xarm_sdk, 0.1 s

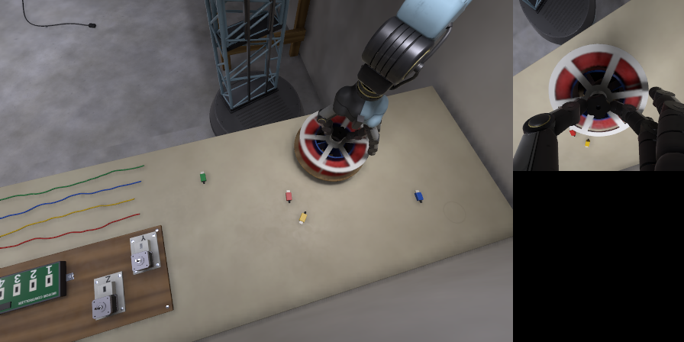R 605 -113 130, 0 0 -100, 73 69 -1, 36, tips 0 -31 175, 30 95 176, 0 28 177, -30 95 176. Base. Camera 774 -499 726, -29 20 -94, 51 86 2
arm.set_servo_cartesian([604.7, -112.5, 130.0, -179.7, 0.0, 133.3])
arm.set_gripper_position(201)
arm.move_thumb(0.0, -31.0, 175.4)
arm.move_index(30.3, 94.7, 176.3)
arm.move_middle(0.0, 28.3, 177.2)
arm.move_ring(-30.3, 94.7, 176.5)
base.move(0.0, 0.0, 0.0)

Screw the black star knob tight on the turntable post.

arm.set_servo_cartesian([604.7, -112.4, 130.9, -179.7, 0.3, 113.3])
arm.set_gripper_position(117)
arm.move_thumb(0.0, -15.8, 171.0)
arm.move_index(30.3, 95.6, 176.1)
arm.move_middle(0.0, 6.8, 170.2)
arm.move_ring(-30.3, 94.6, 176.6)
base.move(0.1, 0.0, 0.0)
